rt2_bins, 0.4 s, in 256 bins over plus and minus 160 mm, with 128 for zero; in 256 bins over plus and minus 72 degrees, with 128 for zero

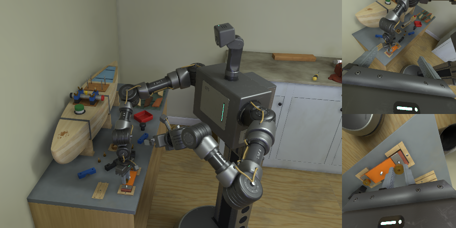R 529 -168 72, 0 0 -100, 82 58 0, 25. L 457 86 488, 0 -82 -57, -100 1 -3, 110. Base. Camera 938 1053 1273, -41 -75 -52, -89 46 4

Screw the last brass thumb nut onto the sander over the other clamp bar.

0 127 129 116 128 128 128 223 128 128 128 128 128 128 0 128 128 128
